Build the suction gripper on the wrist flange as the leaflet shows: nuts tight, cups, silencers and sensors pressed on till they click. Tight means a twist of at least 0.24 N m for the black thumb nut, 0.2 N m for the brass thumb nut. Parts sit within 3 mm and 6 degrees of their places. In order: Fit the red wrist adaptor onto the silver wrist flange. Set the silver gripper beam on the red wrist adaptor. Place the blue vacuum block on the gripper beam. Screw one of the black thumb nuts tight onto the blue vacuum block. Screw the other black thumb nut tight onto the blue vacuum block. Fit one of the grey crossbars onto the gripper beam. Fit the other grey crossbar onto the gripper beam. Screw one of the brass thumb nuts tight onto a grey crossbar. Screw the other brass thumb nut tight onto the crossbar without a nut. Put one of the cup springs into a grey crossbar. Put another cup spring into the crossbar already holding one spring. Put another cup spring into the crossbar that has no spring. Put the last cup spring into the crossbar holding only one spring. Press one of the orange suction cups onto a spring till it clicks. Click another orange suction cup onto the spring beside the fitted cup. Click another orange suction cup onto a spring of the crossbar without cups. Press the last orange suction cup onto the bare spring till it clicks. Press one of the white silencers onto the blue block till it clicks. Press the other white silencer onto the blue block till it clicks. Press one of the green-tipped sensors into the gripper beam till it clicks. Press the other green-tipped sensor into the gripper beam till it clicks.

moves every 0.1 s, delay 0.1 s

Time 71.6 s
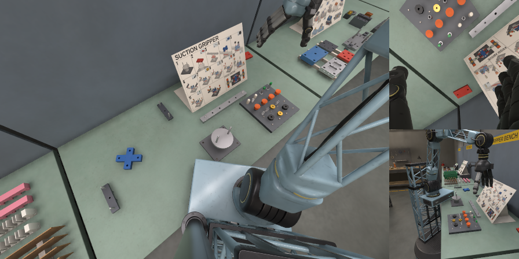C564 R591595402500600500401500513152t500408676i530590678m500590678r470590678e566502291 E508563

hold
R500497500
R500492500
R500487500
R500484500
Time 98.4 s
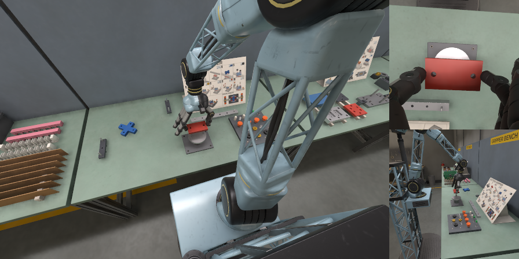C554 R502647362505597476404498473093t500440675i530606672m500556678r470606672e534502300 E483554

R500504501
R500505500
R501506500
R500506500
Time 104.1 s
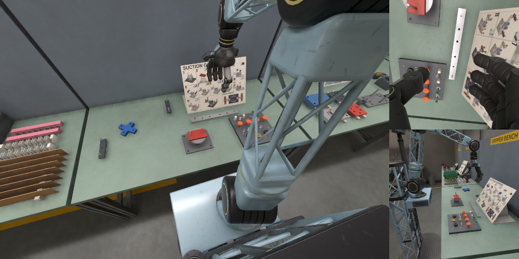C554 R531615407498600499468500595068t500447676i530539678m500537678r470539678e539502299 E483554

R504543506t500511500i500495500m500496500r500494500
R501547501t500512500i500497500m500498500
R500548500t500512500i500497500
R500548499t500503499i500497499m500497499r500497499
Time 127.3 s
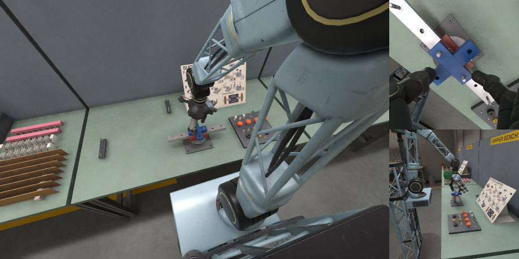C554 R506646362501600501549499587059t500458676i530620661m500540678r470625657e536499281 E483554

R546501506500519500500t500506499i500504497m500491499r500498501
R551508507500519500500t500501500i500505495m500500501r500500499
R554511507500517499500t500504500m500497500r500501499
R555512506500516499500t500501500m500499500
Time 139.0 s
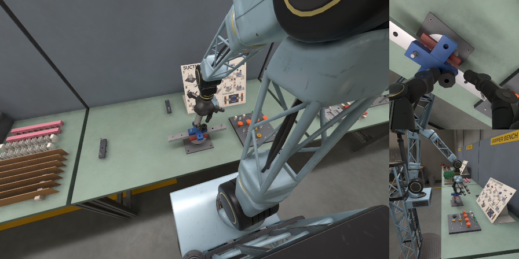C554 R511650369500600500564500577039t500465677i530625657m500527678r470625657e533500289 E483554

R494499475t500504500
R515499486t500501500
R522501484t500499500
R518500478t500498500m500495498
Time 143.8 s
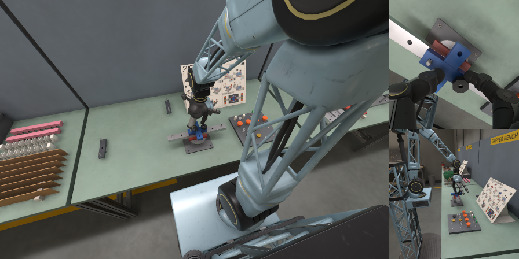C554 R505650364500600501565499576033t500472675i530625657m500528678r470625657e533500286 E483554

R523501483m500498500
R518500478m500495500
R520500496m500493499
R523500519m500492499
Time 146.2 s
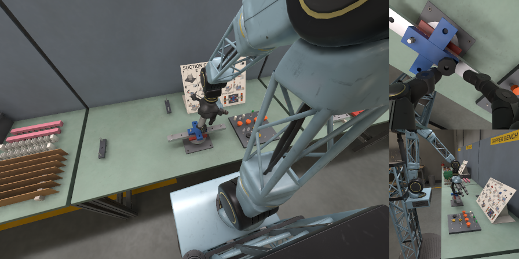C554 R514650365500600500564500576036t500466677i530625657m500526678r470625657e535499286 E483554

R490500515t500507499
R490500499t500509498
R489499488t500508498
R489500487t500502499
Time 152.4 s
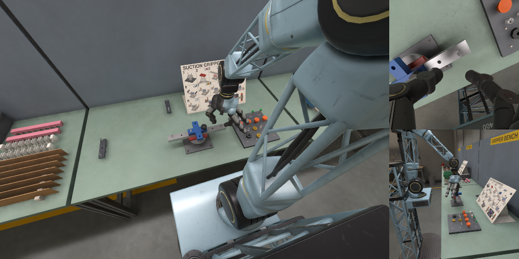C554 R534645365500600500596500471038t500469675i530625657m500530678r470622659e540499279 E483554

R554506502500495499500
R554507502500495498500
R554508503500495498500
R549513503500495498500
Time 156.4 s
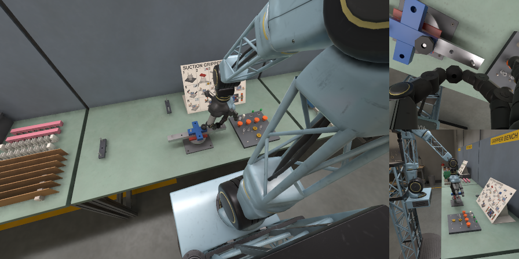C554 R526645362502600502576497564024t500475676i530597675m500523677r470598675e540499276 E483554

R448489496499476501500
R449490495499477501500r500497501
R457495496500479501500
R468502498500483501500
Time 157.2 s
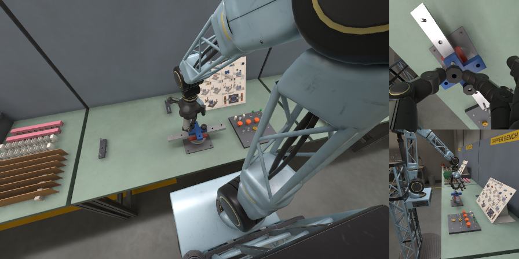C554 R495645359502600502535498594024t500475676i530595676m500523677r470595676e534499281 E483554

R500500499501500501500
hold
hold
hold
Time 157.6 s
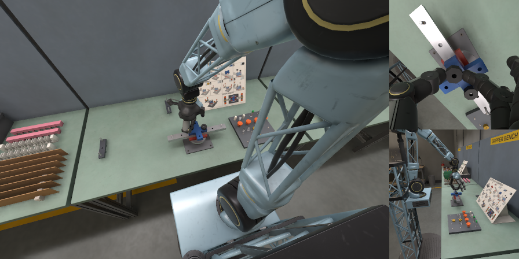C554 R494646359501600502535498594024t500475676i530595676m500523677r470595676e534499281 E483554

R500501500
R500503499501500500500
R500505499
R500505499
R500505501
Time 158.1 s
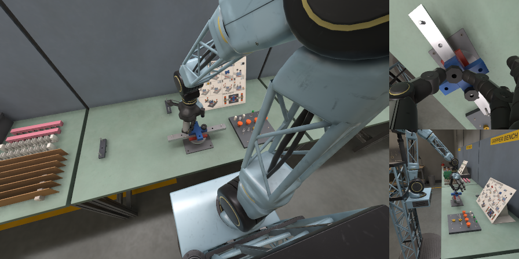C554 R494647359501600503535497594024t500475676i530595676m500523677r470595676e534499282 E483554

R500505501
R500506500
R500505500
R500500500
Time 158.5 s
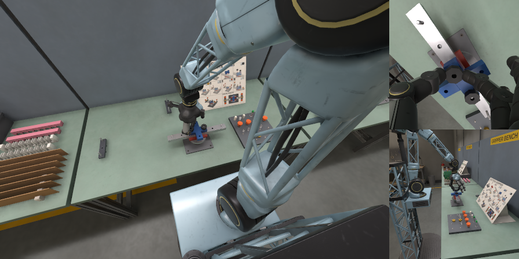C554 R494650359501600503535497594024t500475676i530595676m500523677r470594676e533499284 E483554

hold
hold
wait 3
R501501504499500501500t500510497m500485495
R501502509497500501500t500505499m500493498
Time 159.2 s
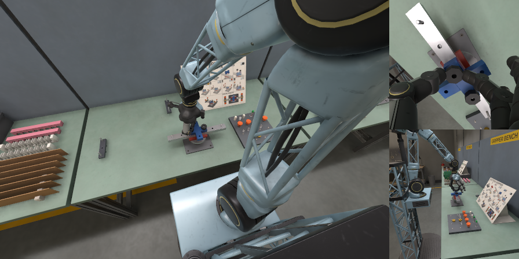C554 R494649359501600503535497594024t500475676i530595676m500523677r470594676e533499283 E483554

R495502517t500501500m500501500
R487502520t500502499
R482502501t500505499m500504501
R486502477t500505498m500503500
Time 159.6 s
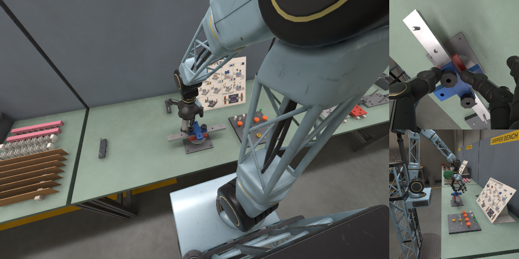C554 R492650363500600500535500594030t500468677i530595676m500521677r470594676e530500289 E483554

R502499475t500500499i500507497m500504500r500507497
R518499491i500518490r500517491
R527501492r500517491
R525500485i500511493r500512493
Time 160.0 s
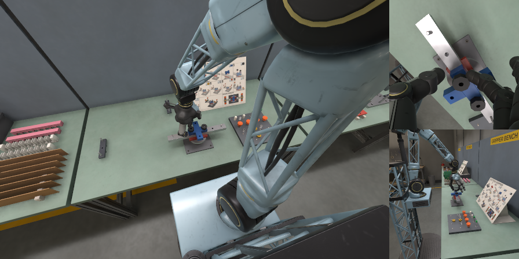C554 R492650357500600501535499594036t500472675i530602673m500531678r470602673e532499284 E483554

R520500502m500494499
R515500526m500492499
R499501526i500504497m500496500r500503497
R482500509i500507495m500500501r500507494
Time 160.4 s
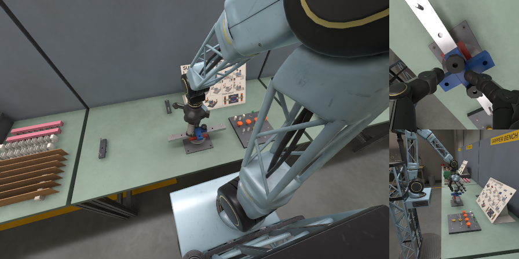C554 R500650359499600501535499594032t500471675i530613666m500526678r470613666e534499283 E483554

R474499510t500503500
R476500516t500506499i500504497
R480500498t500507499m500501500
R485500474t500509499
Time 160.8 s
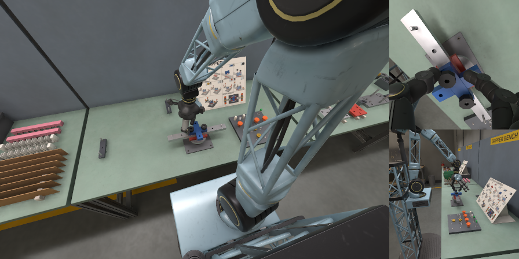C554 R492650364500600500535500594038t500465677i530619661m500526678r470619661e530500289 E483554

R501499475t500504499i500501499r500501499
R519500492t500500499i500503498r500503498
R527501492t500498500
R525500485m500495498
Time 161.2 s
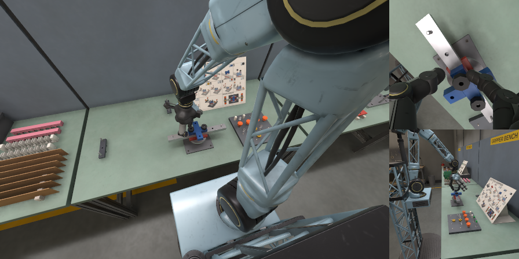C554 R492650357500600501535499594036t500472675i530621660m500531679r470621660e532499284 E483554

R520499502m500494498
R515500527m500492498
R499501526i500501499m500497499r500500499
R482501509m500500501r500501499
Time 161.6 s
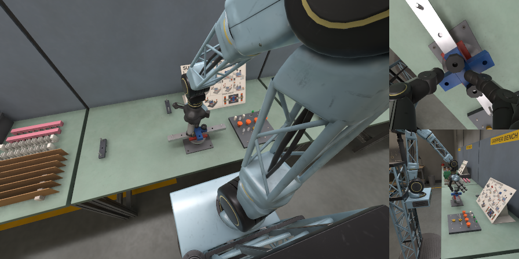C554 R500650359499600501535499594033t500471676i530623659m500527678r470623659e534499283 E483554

R473499509t500504500m500501501r500502498
R475501516t500506499r500503497
R480500498t500507499r500504496
R486500474t500508499
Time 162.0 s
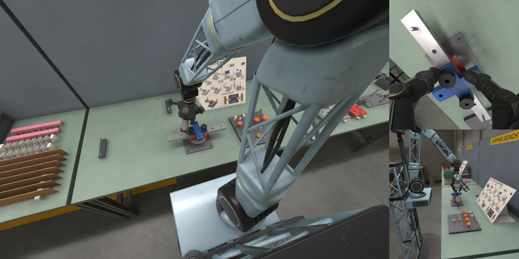C554 R492650364500600500535500594038t500466677i530624658m500527678r470621660e530500289 E483554

R502499475t500504499r500503497
R519500492t500500499i500501499
R527501492t500499500
R524500485t500498500m500495498r500503497
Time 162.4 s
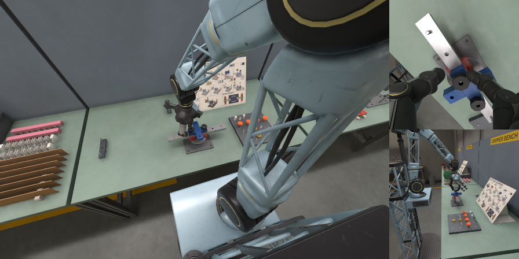C554 R492650357500600501535499594036t500472676i530624658m500531679r470620661e532499284 E483554

R519499502m500494498r500503497
R515500527m500493498r500503497
R499501525r500503497
R482500508m500500501r500503497
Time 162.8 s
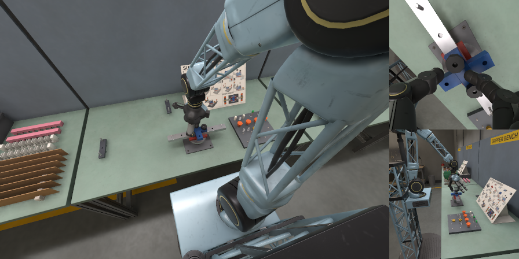C554 R500650359499600501535499594033t500471676i530625657m500527678r470618663e534499283 E483554

R474499510r500503497
R476501517t500505499m500501500r500505496
R480501498t500507499
R485500474t500509499r500505496
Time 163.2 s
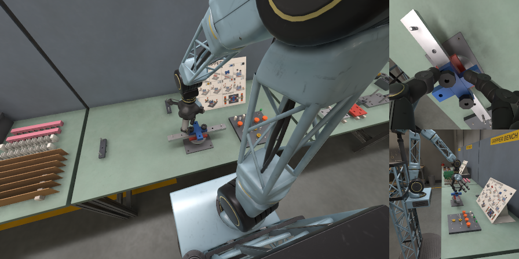C554 R492650364500600500535500594038t500465677i530625657m500527678r470616664e530500289 E483554

R501499475t500504499r500505496
R519499491t500501500r500504496
R527501492t500499500
R525500485r500504496
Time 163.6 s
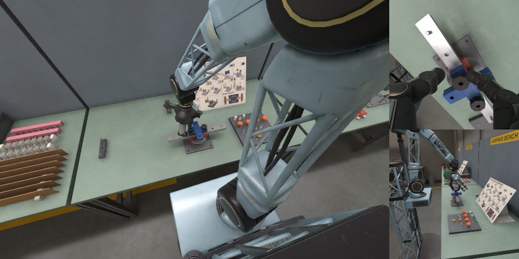C554 R492650357500600501535499594036t500472675i530625657m500531679r470622660e532499284 E483554

R520500502m500494499r500503497
R515500526m500493499
R499501525
R481500509t500499500m500500501r500503497
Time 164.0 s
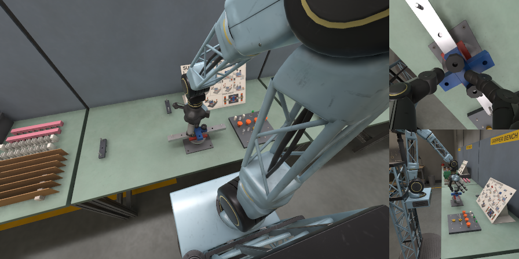C554 R500650359499600501535499594032t500471676i530625657m500527678r470620661e534499283 E483554

R473499510m500501500
R476501516t500505499r500503497
R481500498t500507499r500503497
R486500474t500508499r500506495
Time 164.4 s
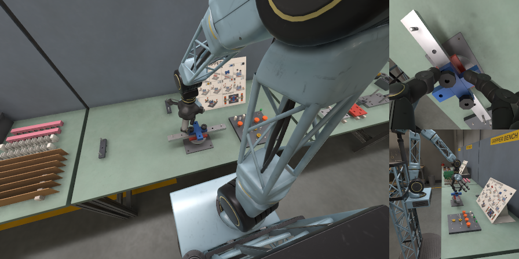C554 R492650364500600500535500594038t500465677i530625657m500527678r470619662e530500289 E483554

R501499475t500504499
R518500492t500501500r500505496
R527501492t500499500r500503497
R525500485m500495499
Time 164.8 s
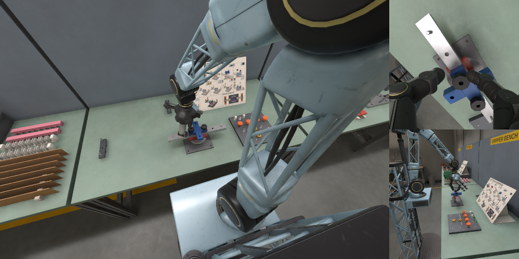C554 R492650357500600501535499594036t500472676i530625657m500531679r470623658e532499284 E483554

R520499502m500494499
R515500526m500492498
R498501522m500497499
R480500501m500501500
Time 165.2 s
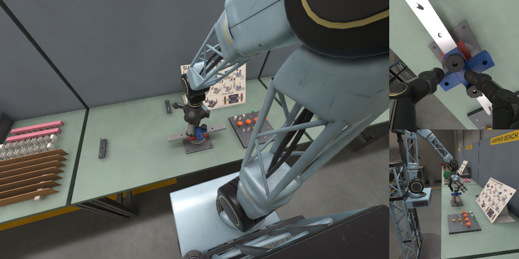C554 R500650359499600501535499594032t500471676i530625657m500527678r470624657e534499283 E483554

R479499494
hold
hold
hold
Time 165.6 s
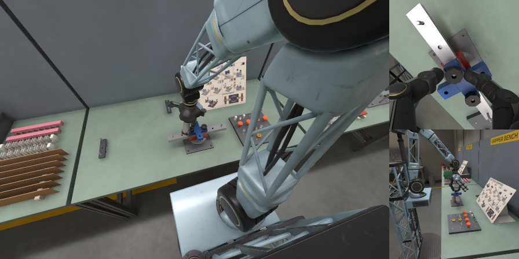C554 R494650359500600501535499594034t500470676i530625657m500527678r470625657e532499285 E483554

R501500503500501500500
R501501508500502500500
R495500515
R487500517
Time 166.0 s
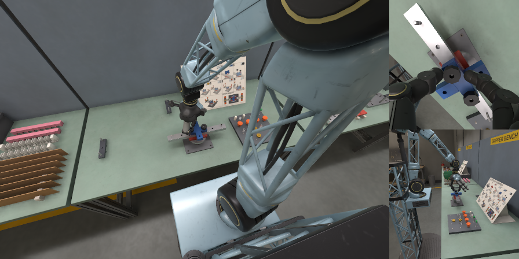C554 R495650360500600501536500593035t500468676i530625657m500527678r470625657e531500286 E483554

R482500499t500505499
R485501475t500507499
R501499475t500503499
R518500491t500501500
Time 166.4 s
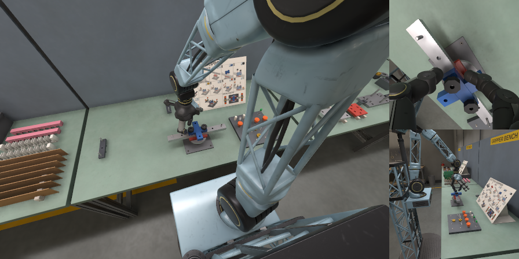C554 R489650359500600500537500593034t500470676i530625657m500527678r470625657e530500287 E483554

R526501492
R525500485t500499500m500494499
R520499502m500493499
R516500526m500492499
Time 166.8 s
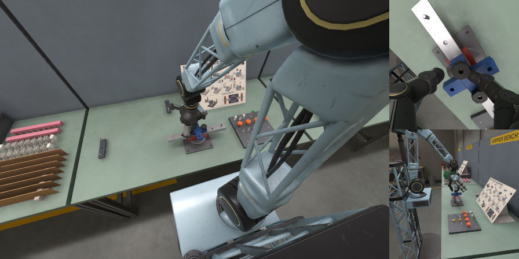C554 R496650354500600501537499593038t500471676i530625657m500533679r470625657e534499281 E483554

R499501525m500497499
R482500509m500501500
R474499510t500503500
R477500519t500505499
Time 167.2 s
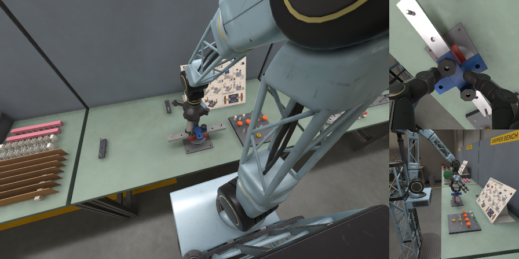C554 R497650361500600500536500593036t500466676i530625657m500526678r470625657e532500286 E483554

R485500511t500507499
R491500495t500509498
R494499485t500508498
R494500484t500502500
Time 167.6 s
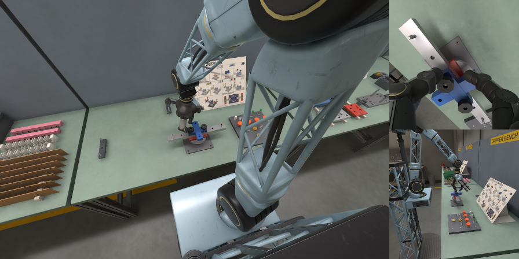C554 R490650363500600500537500593033t500470676i530625657m500527678r470625657e529500290 E483554

R494501484t500499500
R496500486t500497501
R509499493
R522500498
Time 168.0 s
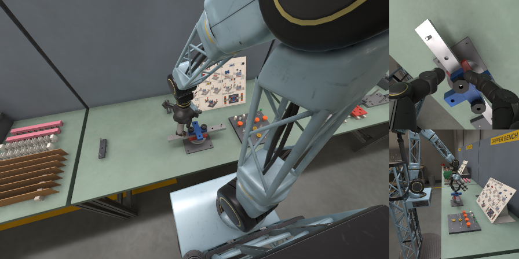C554 R488650357500600501537499593033t500472676i530625657m500528678r470625657e530500286 E483554

R527501491
R524500485m500494499
R519500503m500493499
R515500526m500492498
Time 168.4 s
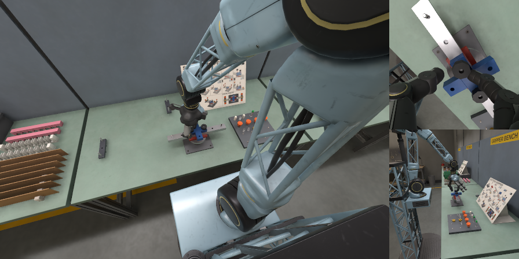C554 R497650354499600501537499593038t500471676i530625657m500532679r470625657e534499281 E483554

R499501525m500497499
R482500509m500501500
R474499510t500504499
R477500518
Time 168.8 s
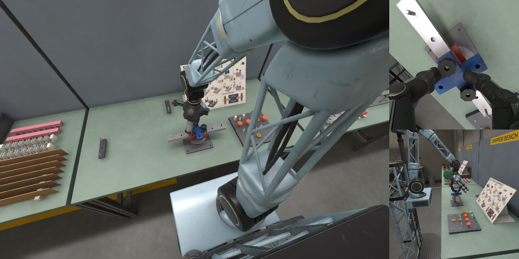C554 R497650361500600500536500593036t500466677i530625657m500526678r470625657e532500286 E483554

R485500511t500507498
R492500496t500509498
R494499486
R494499484t500502500
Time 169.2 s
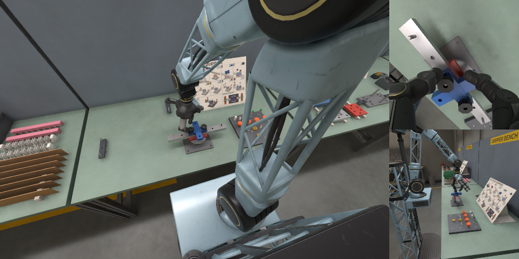C554 R490650364500600500537500593033t500470676i530625657m500527678r470625657e529500290 E483554

R493500484t500499500
R496500485
R509500493t500498500
R522500498
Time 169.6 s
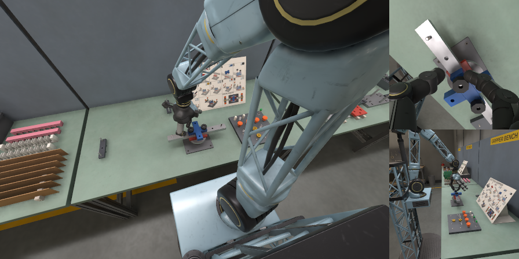C554 R488650357500600501537499593032t500472675i530625657m500528678r470625657e530500286 E483554

R527501491
R524500485m500495499
R520500503m500493499
R515500526m500492498
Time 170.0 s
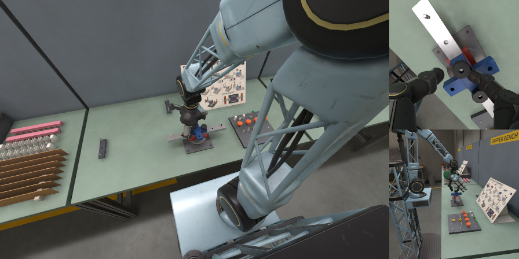C554 R496650354499600501537499593039t500471675i530625657m500533679r470625657e534499281 E483554

R499501525m500496499
R482500509m500501500
R474499510
R477501518t500506500
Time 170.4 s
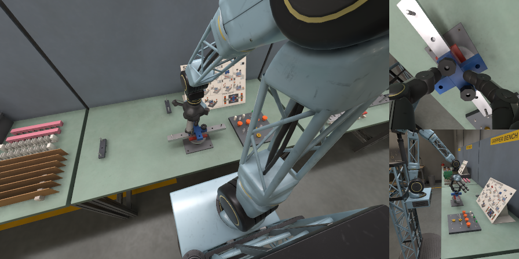C554 R497650361500600500536500593036t500466676i530625657m500526678r470625657e532500286 E483554

R485501511t500507499
R492500496t500509499
R494499486t500507499
R493499484t500502499
